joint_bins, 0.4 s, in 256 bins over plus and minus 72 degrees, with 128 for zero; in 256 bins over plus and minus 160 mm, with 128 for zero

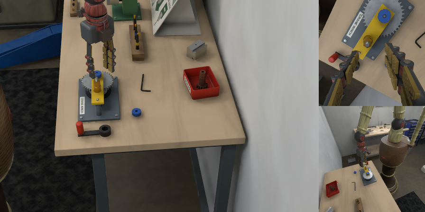R joints 3 12 38 103 1 27 70, 502 -20 166, 0 1 -100, 96 27 0, 52. Torso joints 409. Camera 69 -1293 1181, 34 67 -66, 90 -44 1

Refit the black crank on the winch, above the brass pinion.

145 129 132 129 128 121 61 101 128
